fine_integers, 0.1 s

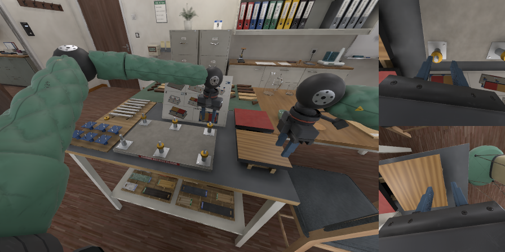R 520 -242 122, 0 0 -100, -100 -3 0, 42. L 706 36 89, 0 1 -100, 26 97 0, 42. Base. Camera 147 14 454, 78 17 -60, 21 -98 -1
51952,-24180,12208,-22561,21844,-17,4192,70630,3599,8898,-4080,-31115,-79,4242,0,0,0

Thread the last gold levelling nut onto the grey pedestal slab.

53102,-22474,12069,-24294,19902,-1,4192,70765,9100,10167,-1902,-31341,47,4242,-5,-12,-6
